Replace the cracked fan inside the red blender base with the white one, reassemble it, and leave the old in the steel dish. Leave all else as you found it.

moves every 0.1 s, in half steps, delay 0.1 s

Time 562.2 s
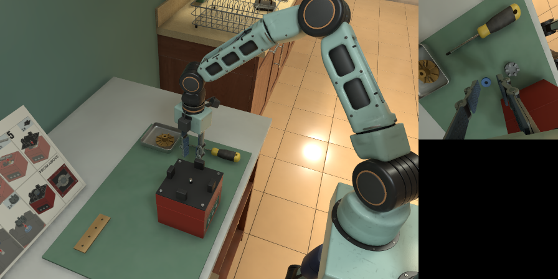C541 R495691449500600500586500449041e563567429

R474536489
R484528493500498500500
R494516496
R500506500
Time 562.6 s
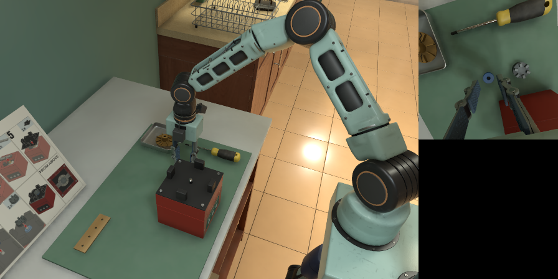C541 R490698447500600500594500465041e558574432

hold
hold
hold
R503514501
R503526501
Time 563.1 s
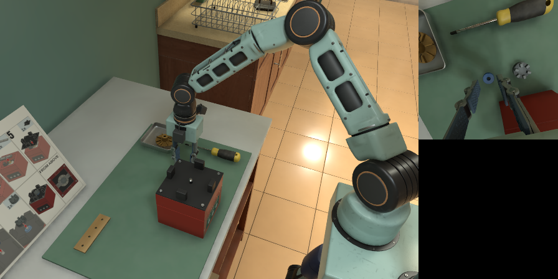C541 R491698447500600500593500464041e558574432

R502526499
R500520500
R500512500
R498508501
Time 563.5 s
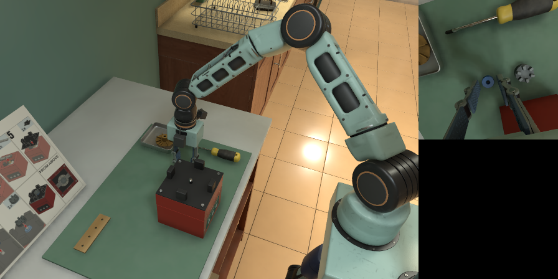C541 R491703447500600500593500464041e557577433

hold
hold
R500500500500500500460
hold
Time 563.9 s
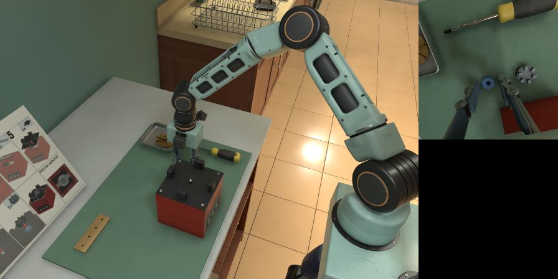C541 R491704447500600500593500464041e556577433

hold
hold
hold
hold
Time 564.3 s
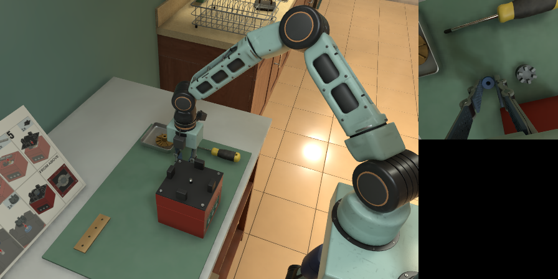C541 R491704447500600500593500464027e556578433

hold
hold
R500474500
R501446497
R503414492500502500500
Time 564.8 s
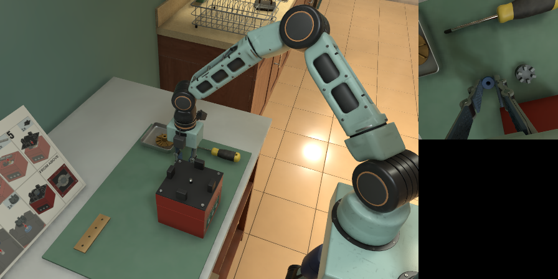C541 R491702447500600500593500464027e557576433

R503392486
R505382474
R506382461
R508394443e535444452
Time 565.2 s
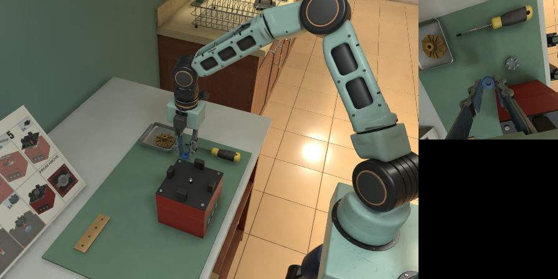C541 R491680444499600500593501463027e564564425

R510406425e534448448
R513428407
R514456394
R514494394
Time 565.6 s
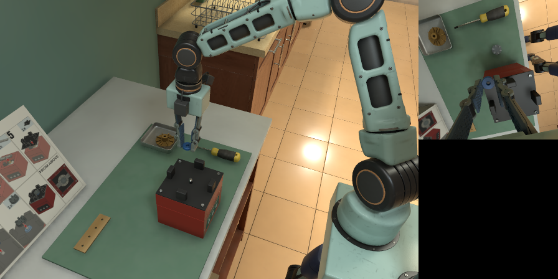C541 R493661431499600501593501463027e571551413

R514524404
R510534438
R505532470
R500522489
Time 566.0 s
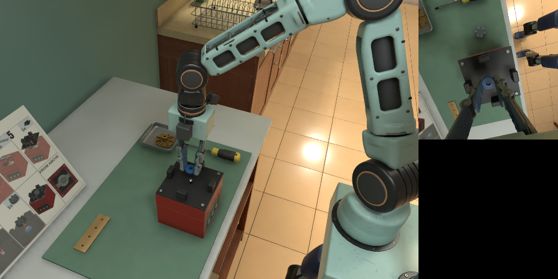C541 R496662409500600501593500463027e571547404

R499514498
R500506500
hold
hold
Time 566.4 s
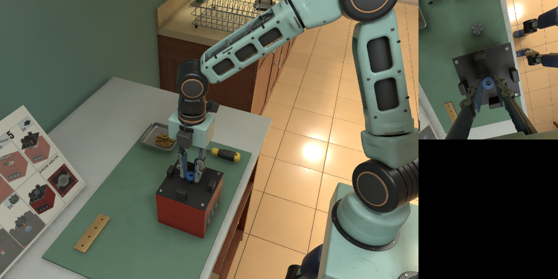C541 R496665407500600500593500463027e570548405

hold
R500502500
R500504500
R500508500
R501510502
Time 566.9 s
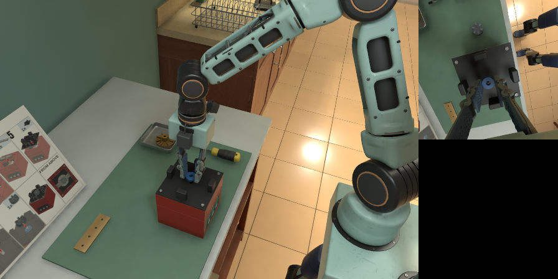C541 R497666407500600500593500463027e570548406

R500512500
R500512500
R500512500
R500512500
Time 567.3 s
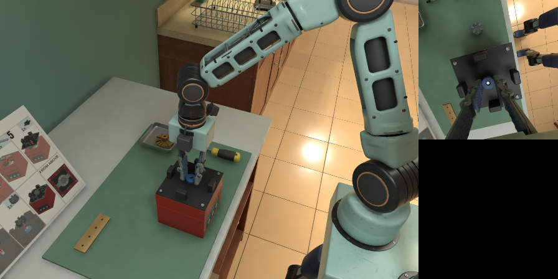C541 R497668407500600500593500463027e569549406

R500510500
R500508500
R500506500
R500506500
